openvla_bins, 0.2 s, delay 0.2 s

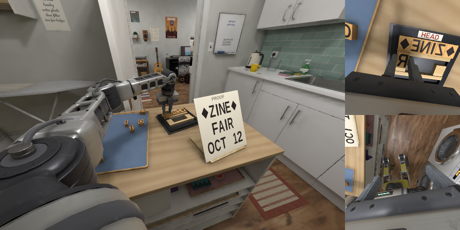R 299 -3 -26, 0 85 52, 71 37 -60, 110. L -33 -19 680, -6 78 62, 91 -21 35, 27. Base. Head 45 32. Camera 413, 0 -85 -52

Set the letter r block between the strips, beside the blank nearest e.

128 128 128 128 128 128 255 133 129 127 128 128 127 48 128 128 128 128 128
